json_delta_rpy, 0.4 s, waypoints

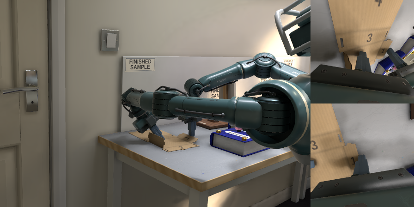R 524 3 26, 17 -22 -96, -12 -97 20, 0. L 565 139 16, -31 -53 -79, -18 -79 59, 0. Base. Camera -401 1024 404, 74 -65 -19, -65 -76 5

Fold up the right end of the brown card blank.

{"right": {"position": {"x": 3.1, "y": 10.4, "z": 11.8}, "rotation": {"roll": 13.4, "pitch": 5.8, "yaw": 0.5}}, "left": {"position": {"x": -1.6, "y": 0.7, "z": -18.9}, "rotation": {"roll": 1.5, "pitch": 0.8, "yaw": 0.1}}, "base": {"forward": 0.1, "left": -0.1, "turn_left": 0.0}}
